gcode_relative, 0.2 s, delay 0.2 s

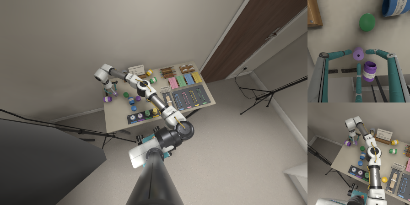R 657 142 61, 0 0 -100, -72 69 0, 53, tips 0 -33 200, 28 16 199, -29 17 200. Camera 50 -26 1016, 32 -15 -93, -42 -91 0

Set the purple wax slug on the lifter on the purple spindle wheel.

G91 G1 X0.3 Y0.1 Z-3.7 A0.0 B0.0 C0.0 S53.3
